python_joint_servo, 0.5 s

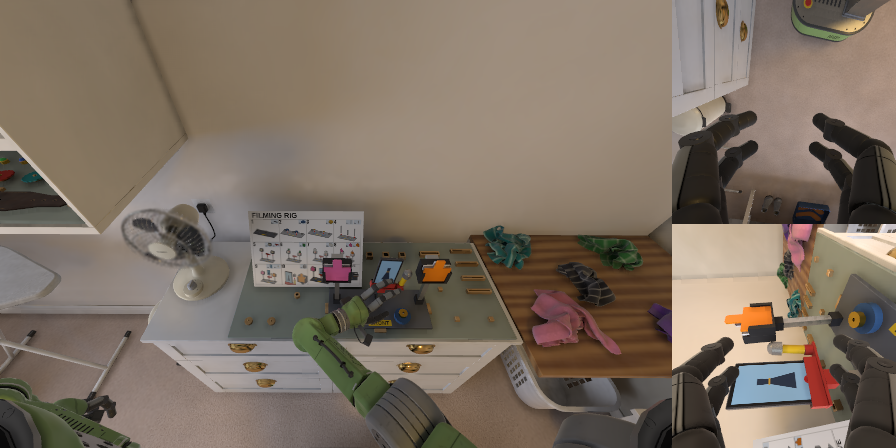R joints -41 -6 57 16 61 121 75, 506 -152 191, 48 -87 -14, -4 13 -99, 106, tips 18 -61 147, 18 61 147, -18 61 147, -18 -61 147. L joints 72 7 1 107 114 155 52, 195 549 138, 0 0 -100, -99 -16 0, 59, tips 18 38 146, 18 -37 147, -18 -37 147, -18 37 147. Torso joints 836. Base. Camera 113 2 887, 72 0 -70, 0 -100 0
right.servo_j([-0.708, -0.108, 0.998, 0.285, 1.060, 2.107, 1.302])
right.gripper.move(0.106)
right.move_thumb(0.018, -0.061, 0.147)
right.move_index(0.018, 0.061, 0.147)
right.move_middle(-0.018, 0.061, 0.147)
right.move_ring(-0.018, -0.061, 0.147)
left.servo_j([1.255, 0.115, 0.023, 1.872, 1.995, 2.698, 0.904])
left.gripper.move(0.059)
left.move_thumb(0.018, 0.038, 0.146)
left.move_index(0.018, -0.037, 0.147)
left.move_middle(-0.018, -0.037, 0.147)
left.move_ring(-0.018, 0.037, 0.147)
torso.move(0.836)
base.move(0.000, 0.000, 0.000)

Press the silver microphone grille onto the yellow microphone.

right.servo_j([-0.582, -0.052, 0.863, 0.280, 1.077, 1.853, 1.490])
right.move_thumb(0.018, -0.062, 0.147)
left.servo_j([1.257, 0.116, 0.019, 1.872, 2.002, 2.691, 0.909])
left.gripper.move(0.058)
left.move_middle(-0.018, -0.038, 0.147)
left.move_ring(-0.018, 0.038, 0.147)
torso.move(0.837)
